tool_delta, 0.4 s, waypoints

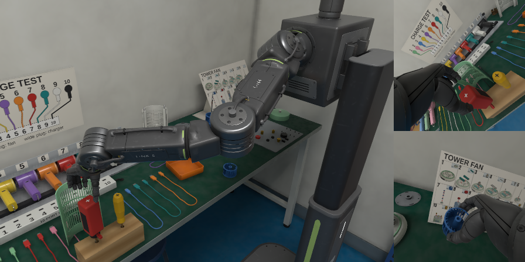R 248 601 1521, -35 91 -21, -51 0 86, 51, tips 12 7 105, 20 71 105, 5 71 105, -8 35 47, -18 34 43. L -270 529 630, -6 100 -7, 67 -1 -75, 61, tips 13 -3 104, 18 -76 105, 4 -76 106, -10 -76 102, -23 -75 92. Base. Camera 1582, 1 48 88, 100 -2 0

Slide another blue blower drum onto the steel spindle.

R604482414505500490485t501516498i500492500m500492499r500500500l500500500 L500500500t501500500i501500500m500499500r500500500l500498499 B500500500
